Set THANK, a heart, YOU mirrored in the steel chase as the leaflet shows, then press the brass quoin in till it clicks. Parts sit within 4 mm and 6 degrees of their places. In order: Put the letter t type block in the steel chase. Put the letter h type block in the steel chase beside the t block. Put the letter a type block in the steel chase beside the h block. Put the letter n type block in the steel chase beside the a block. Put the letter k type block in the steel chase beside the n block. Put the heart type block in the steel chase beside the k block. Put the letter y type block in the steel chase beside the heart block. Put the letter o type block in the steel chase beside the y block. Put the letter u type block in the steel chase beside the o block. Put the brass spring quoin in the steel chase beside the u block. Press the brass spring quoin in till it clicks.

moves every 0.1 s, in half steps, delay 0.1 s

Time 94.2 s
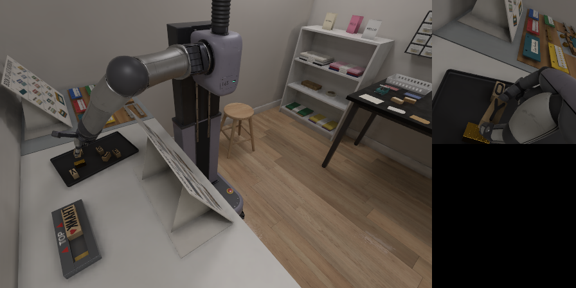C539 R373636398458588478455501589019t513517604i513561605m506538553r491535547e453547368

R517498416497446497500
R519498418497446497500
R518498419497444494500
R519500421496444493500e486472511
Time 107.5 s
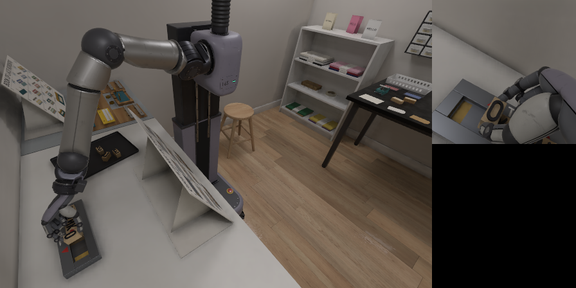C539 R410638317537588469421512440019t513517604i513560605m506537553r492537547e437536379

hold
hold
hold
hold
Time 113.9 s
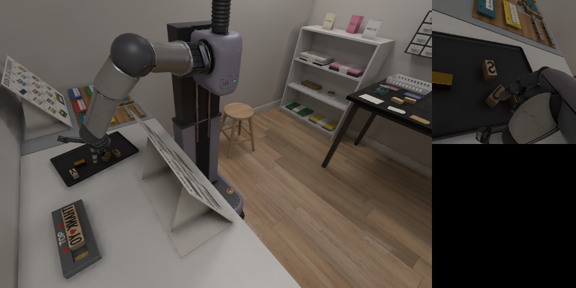C539 R395637396469595493495506600029t513511604i513568605m506537562r492534555e458535368

R509512571510524501500
R506506542
hold
R503500508501502501500
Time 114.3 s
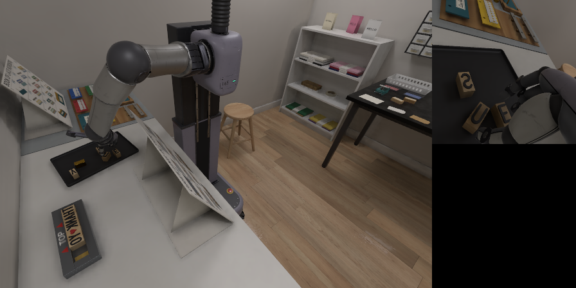C539 R396639407468595502507501600029t513511604i513568605m506537562r492534555e455539368

hold
hold
hold
R492514500
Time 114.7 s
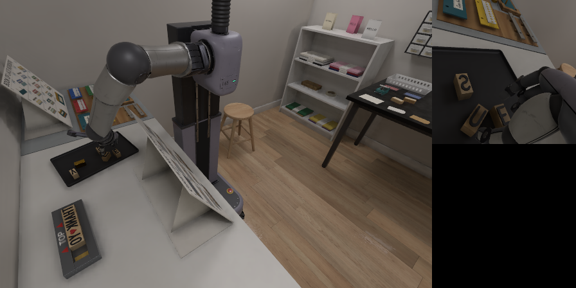C539 R397639408467595502507500600029t513511604i513568605m506537562r492534555e455540368

R484530502
R482542502
R484544502
R490536502
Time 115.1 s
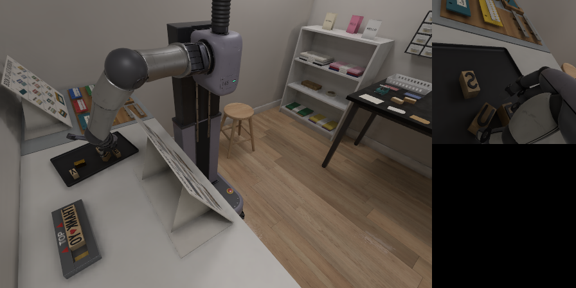C539 R394643408467594502507500600029t513511604i513568605m506537562r492534555e453543368

R496526501t500505500i500496500
R499516501t500512500i500489500
R503510500t500505500i500496500m500500499
Ri500498500m499500500
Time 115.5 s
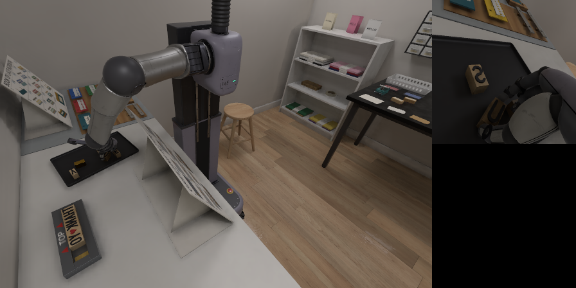C539 R393647408467594502507500600020t513517605i513562606m506537562r492534555e450547369

R503502500t500503499i501495499
Rt500508499i501490498m500500498r500500498
Rt500512498i501486497m500500497
Rr500500497
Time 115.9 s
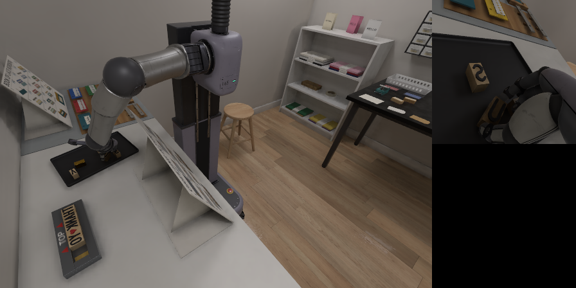C539 R393648408467594502507500600020t513517604i513561605m505537561r492534554e450548369

Rt501513497i501487497m500500497
R501496501r500500498
R501484501m500500497r500500498e496484504
R501468501r500500498
R503450497500498500500
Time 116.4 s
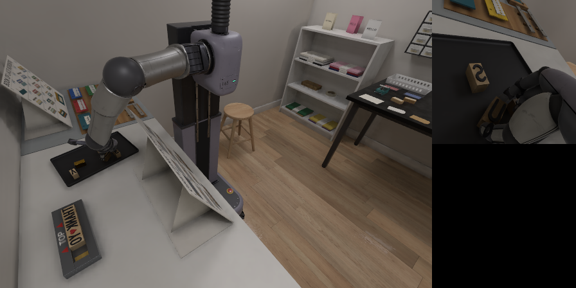C539 R393648408467594502507500600019t513517604i512560605m505537557r492534551e450547369

R504438490500494500500m500500498r500501498
R507440470499486501500
R511450446496476501500
R515468422494464500500m500501498r500501498
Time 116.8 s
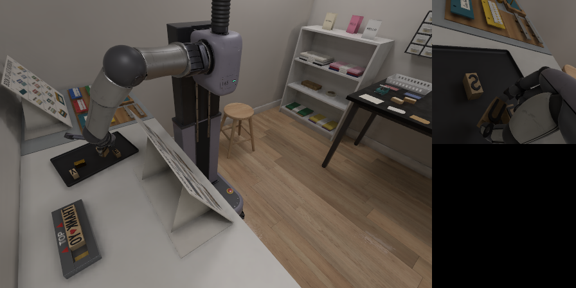C539 R394640406467595501505500600019t513517604i512560605m505537555r492535549e453541369

R517482405492454500500
R519492395492450500500
R520496391490448499500
R520498391490446499500
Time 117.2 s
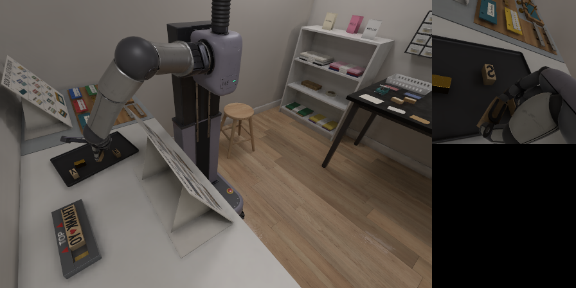C539 R396636393468594491484504599019t513517604i512560605m505538553r492536547e461536367

R519498392491446497500
R519498395491446497500
R519498398491446497500
R519498398491446497500
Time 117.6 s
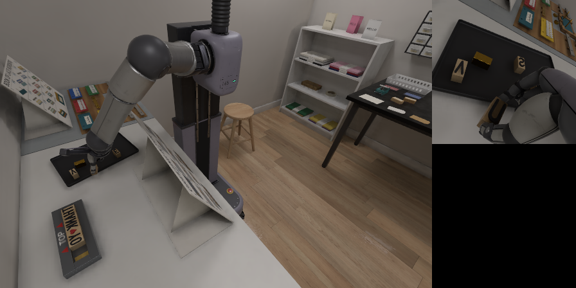C539 R398636376473594479458508590019t513517604i512560605m505538553r492536547e468535366

R519498401491446497500
R519500404494446497500
R517498408494446497500
R517498411496444499500
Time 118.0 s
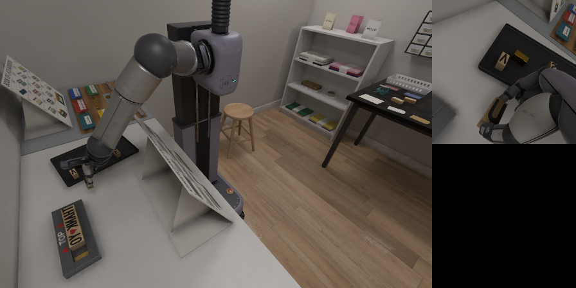C539 R401636361482593469434513574019t513517604i512560605m505538553r492536547e471534366

R517498414496444499500
R516498418496444499500
R518498422497446500500
R516498426497446500500
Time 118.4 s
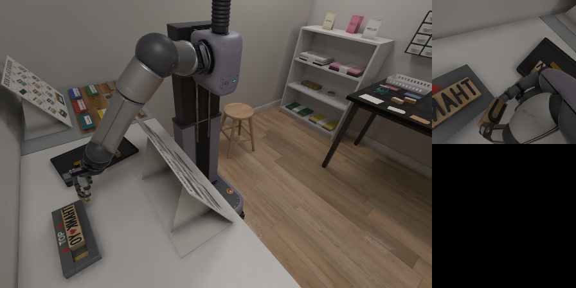C539 R404636347493593463416514552019t513517604i512560605m505538553r492536547e472534366

R518498431497446500500
R516498435497444500500
R515498439499444501500
R515498442500444500500
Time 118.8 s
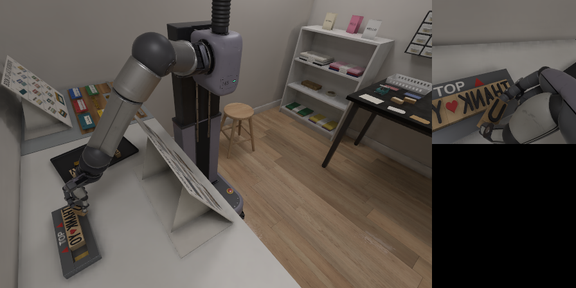C539 R407636336504592462405515526019t513517604i512560605m505538553r492536547e470534366

R515500445500446500500
R515500448500446500500e460504506
R515502450501446501500
R515504453501444501500
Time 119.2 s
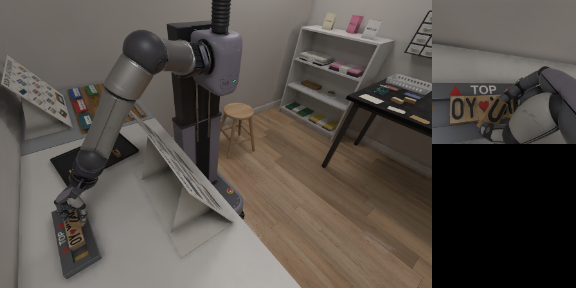C539 R409636327515593465401515498019t513517604i512560605m505538553r492536547e465533367

R515504456501444501500
R514504457501444501500
R515504459501446501500
R515504462501448504500
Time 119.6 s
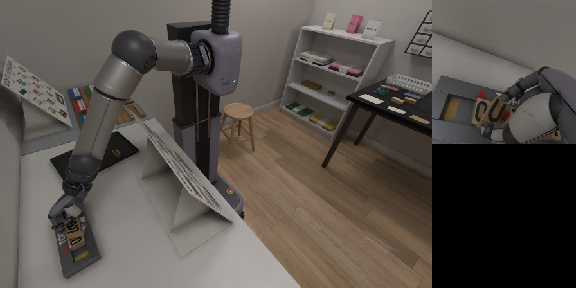C539 R411637320523593472406514469019t513517604i512560605m505538553r492536547e458534369

R514502466501452504500
R512502473500460503500
R510502479499468501500
R506510489499480501500
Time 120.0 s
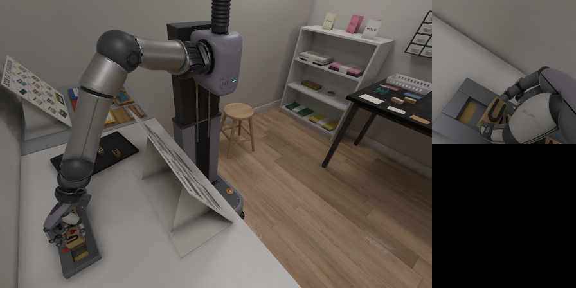C539 R413638314528594480417513446019t513517604i512560605m505538553r492536547e448535373

R504516496
R503516500
R503510500
hold
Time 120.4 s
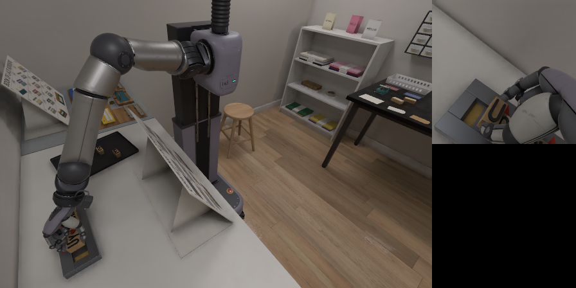C539 R414640313529594482422513439019t513517604i512560605m505538553r492536547e444537374

hold
hold
hold
R503502503500498500500
R503506503
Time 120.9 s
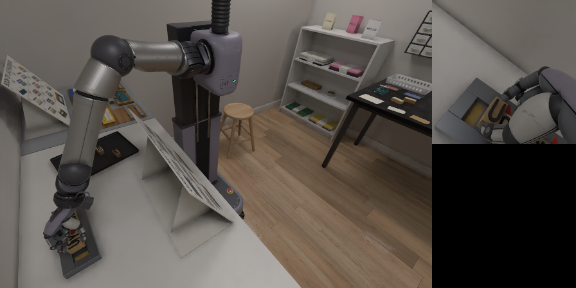C539 R414640313529594482422513439019t513517604i512560605m505538553r492536547e444538374

R501510501t500513497r500501500
R501512501497498500500
R500514500
R499514501497500503500
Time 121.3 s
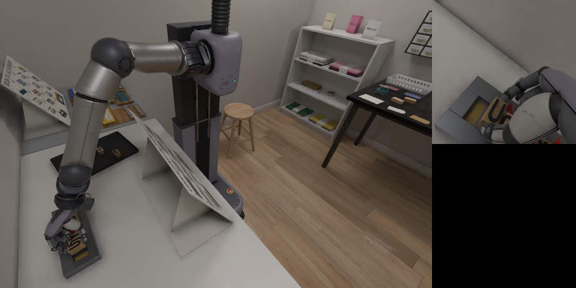C539 R414642313530594482422512438019t512517604i512560605m505538553r492536547e444539374

R501512501494500509500
R503512506489500514500
R506510508487500516500
R504510510487500516500
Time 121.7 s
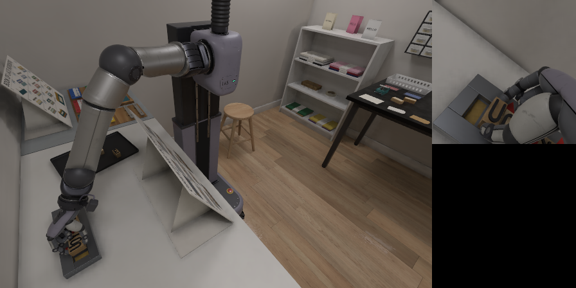C539 R414644313526594478422507438019t512517604i512560605m505538553r492537547e450542370

R502508510
hold
hold
hold
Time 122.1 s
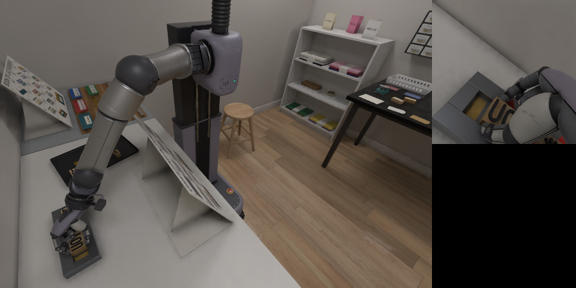C539 R414646314521594474422500437019t512517604i512560605m505538553r492537547e459546366

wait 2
R500500503t500506499i501493499
Rt499500500i500499500
R500498503t500498500i500501500
R500494503t500497500i500503500
R500484503t500496500i500504500
R501472501t500495500i500505500m500499502r500499502
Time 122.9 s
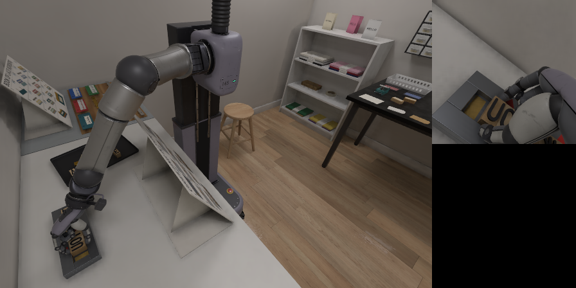C539 R414646314521594474422500438023t513514604i512563605m505538553r492537547e459546366

R500456506t500497500i500504500m500499505r500499504
R496446513m500498506r500499504
R482452536497500497500m500499506r500499505e494460511
R467464560494500494500m500500504r500499504e480470514
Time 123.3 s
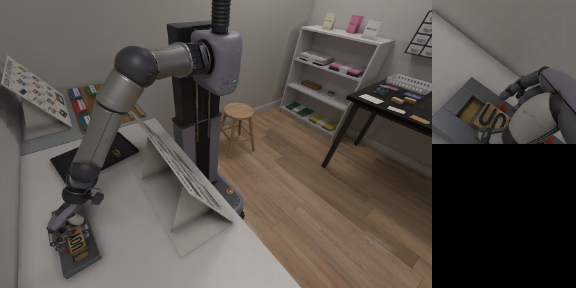C539 R413640315521594474422500437028t513511604i512567605m505536558r492535551e459541367

R450480588493500493500m500501503r500499504e465484516
R439490608490500493500
R433496622490500493500
R431498628490500493500
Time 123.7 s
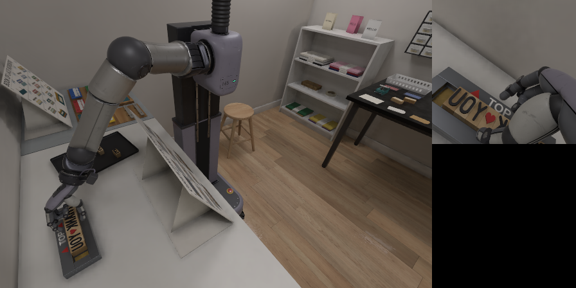C539 R406636327524593471422500437029t513511604i512568605m505537562r492534555e456537369

R432498629493500493500
R434498631494500494500
R434498631496500496500
R434500631
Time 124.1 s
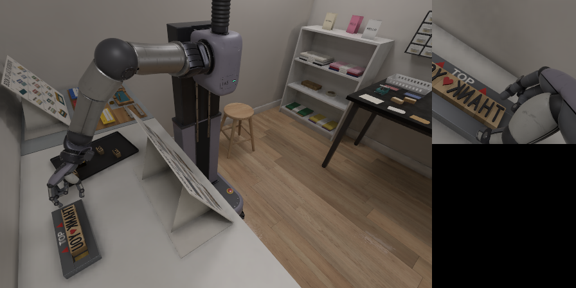C539 R395636347527591467422500437029t513511604i512568605m505537562r492534555e447539372

R434498631
R435498632499500499500
R436498631497500497500
R436498631
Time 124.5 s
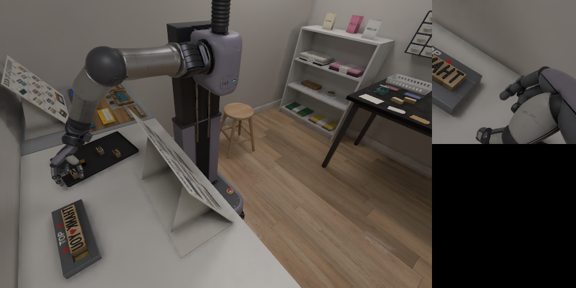C539 R385636366528590466422500438029t513511604i512568605m505537562r492534555e438545376

R436502631497502497500
R439504631
R445510622497502500500
R452514609497500500500
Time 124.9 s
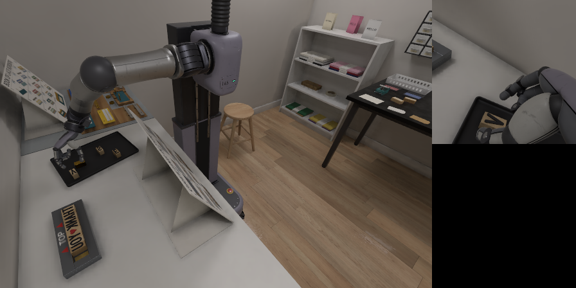C539 R375637386529589465422501438029t513511604i512568605m505537562r492534555e428553383

R461514585
R472512563
R485506538
hold
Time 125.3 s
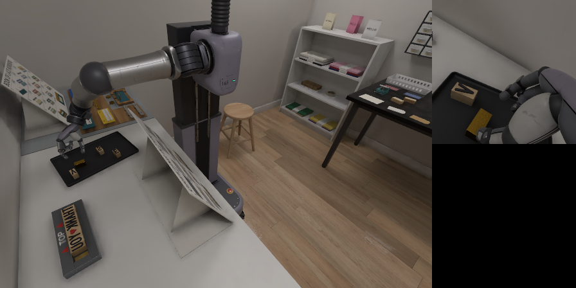C539 R369639399529588463422500438029t513511604i512568605m505537562r492534555e421559393

hold
hold
hold
R510514487
R520528477
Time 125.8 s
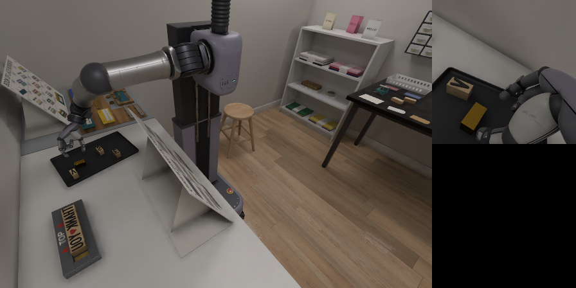C539 R368639401529588464422500438029t513511604i512568605m505537562r492534555e419560394

R522540471
R520542477
R513534487
R507526493t500504500i500496500
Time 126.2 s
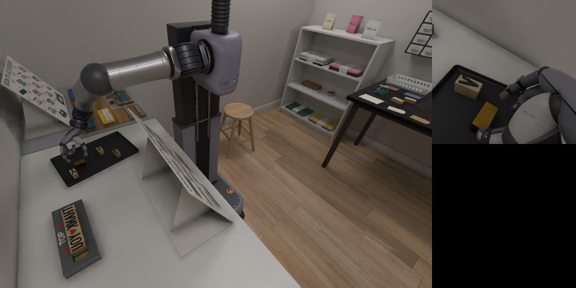C539 R371644398529589463422500438029t513511604i512568605m505537562r492534555e420561394

R504516499500500500500t500512500i500489500
R504510499t500505500i500496500
Rt500499500i500498500
Rt500502499i501496499
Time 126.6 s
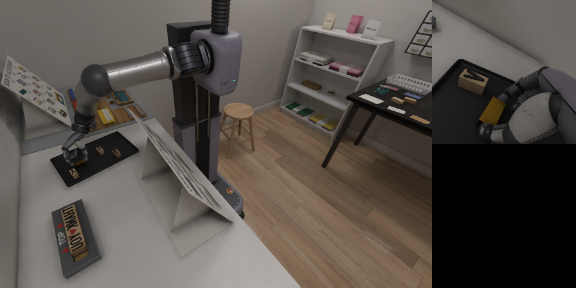C539 R371648397529588463422500438020t513516604i512562606m505537562r492534555e419562395

Rt500508499i501490498m500500499r500500498
Rt501513498i502486497m500500497
Rr500500497
Rt501512498m500500497
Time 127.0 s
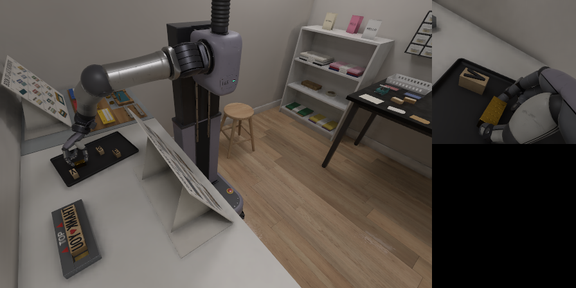C539 R371648397529588463422500438019t513517604i513561605m505537561r492534554e419562395

R503496500m500500497r500500498
R503484500r500500498
R503466500m500500497r500500498
R504448496500500500500
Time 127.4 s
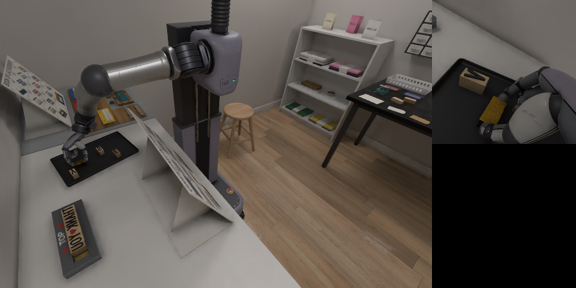C539 R371648397529588463422500438019t513517604i513560605m505537557r492534551e419562395

R508438486501500499500m500500498r500500498
R519438460504500496500t501513498m500500498
R533448432504498493500
R548464399506498491500m500501498r500501498
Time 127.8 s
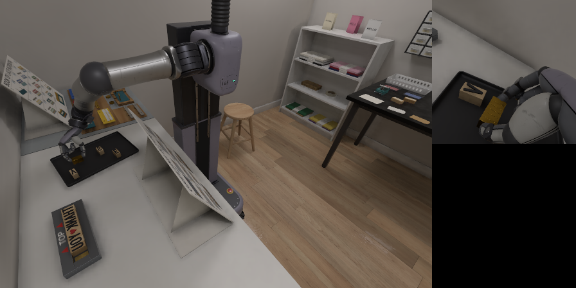C539 R372640395530588464422501438019t513517604i513560605m505537554r492534549e422558390

R559480376506498491500e562442440
R566490364506498491500e566440444
R571494359504500493500
R572494358504500496500
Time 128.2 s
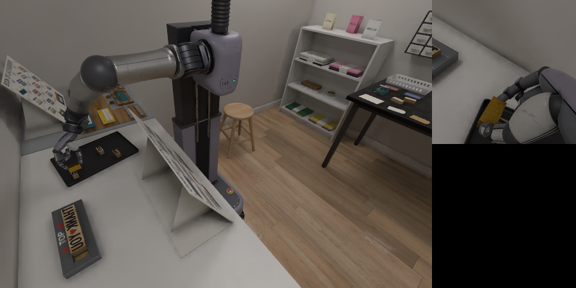C539 R380636378534588467422506437020t513517605i513560605m505538553r492535547e431550381

R573496356503500497500
R575496358503500497500
R576496359
R578496361
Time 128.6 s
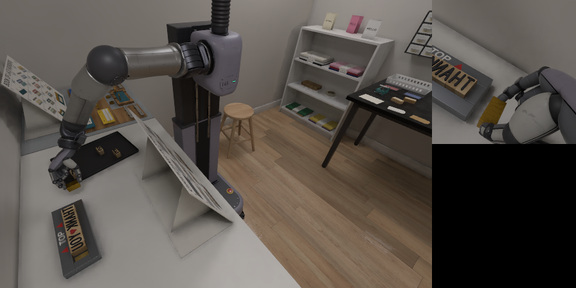C539 R390636357536588468422509438020t513517605i513560605m505538553r492535547e441543375

R581496361501500499500
R581496361501500499500
R581498363
R578500369501502499500
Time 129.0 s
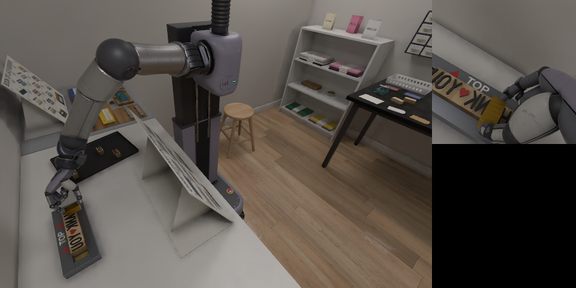C539 R402636335537588469423511438020t513517605i513560605m505538553r492535547e449539371

R572502378t502512497r500501500
R561504398
R547504420
R531510452
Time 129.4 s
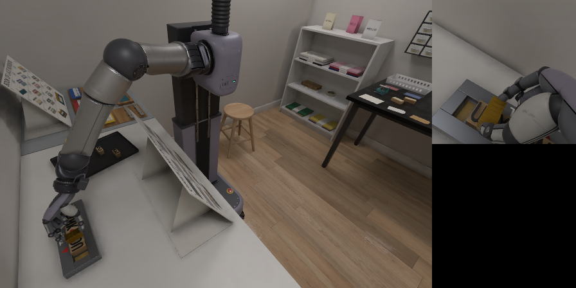C539 R413637316537588470422512438020t513517604i513560605m505538553r492536547e453538369

R517516477
R507516493
hold
hold
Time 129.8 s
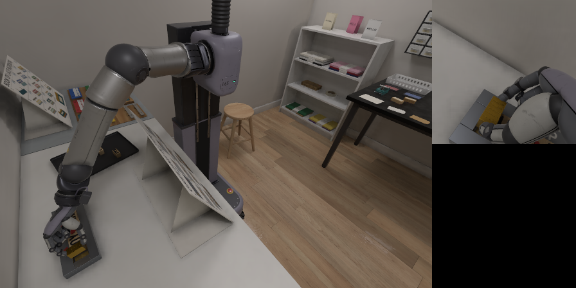C539 R416639310537588470422512438020t513517604i513560605m505538553r492536547e454541369

hold
hold
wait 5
R501500504
R501502504500500503500
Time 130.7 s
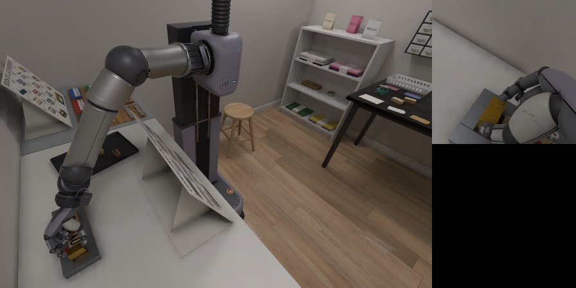C539 R416640310537588470422512438020t513517604i513560605m505538553r492536547e453542368

R501506504
R503510503
R501512501
R501512501
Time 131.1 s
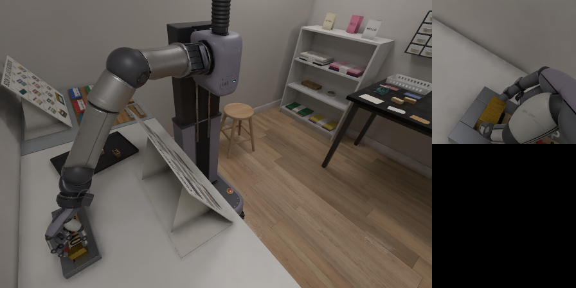C539 R416641310536588470422511438020t513517604i513560605m505538553r492536547e454542368

R500514503
R501512501499500501500
R500512500497500503500
R501512501493500507500
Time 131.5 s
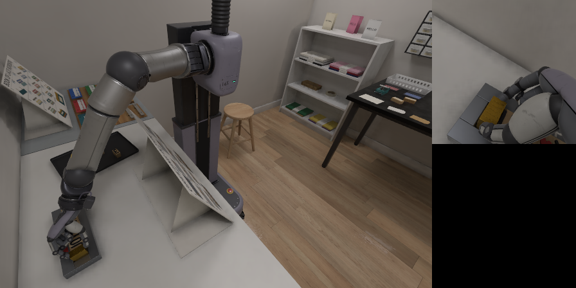C539 R416643310536588469422511438020t513517604i513560605m505538553r492536547e453544368

R506512503490500513500
R506510506487500516500
R506508506489500514500
R504504504492500511500
